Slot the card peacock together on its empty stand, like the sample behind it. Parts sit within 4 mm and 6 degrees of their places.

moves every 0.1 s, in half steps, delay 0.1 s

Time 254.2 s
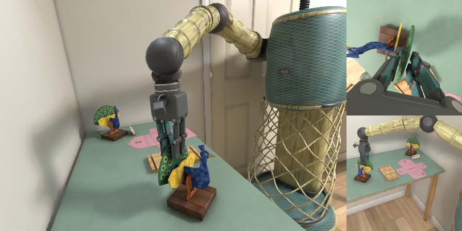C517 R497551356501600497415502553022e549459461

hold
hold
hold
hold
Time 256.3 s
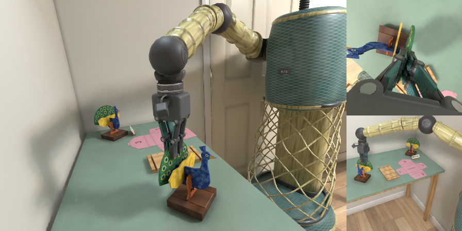C517 R497551356499600500415499553003e551460458

hold
hold
hold
R500500500
hold
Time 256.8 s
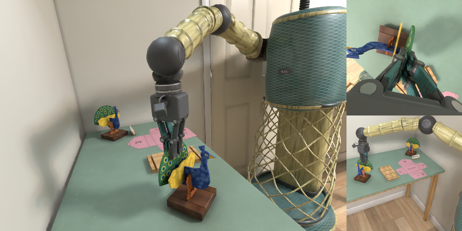C517 R497551356500600500415500553003e550461458

R500500500
hold
R500500500500500500510
hold
hold
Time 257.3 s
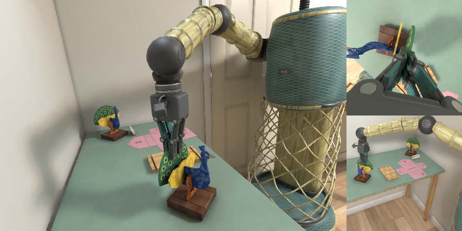C517 R497551356500600500415500553016e551461458

hold
R500494500
R500484500
R500466502
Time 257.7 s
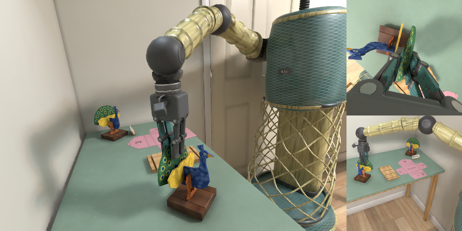C517 R497550356500600500415500553016e551460458

R501438502
R502428500
R502456500
hold
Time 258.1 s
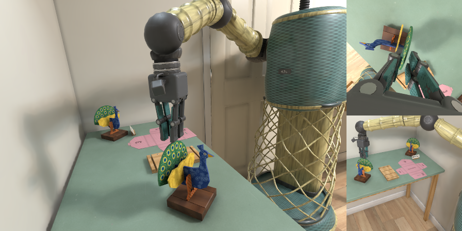C517 R498538356500600500415500553016e552454459

R498504500500502500500
hold
hold
hold
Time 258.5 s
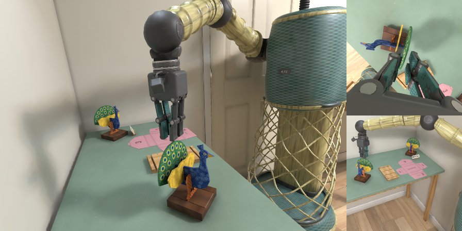C517 R497538356500600500416500553016e552454459

R496516499497498495506
R493532503496496493500
R495542503
R500544500
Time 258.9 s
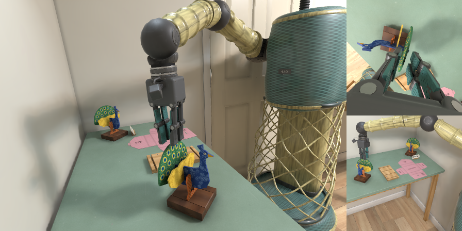C517 R496544356503600498415504552022e550457460

R505542497500500498500
R502532499
R500518500
hold
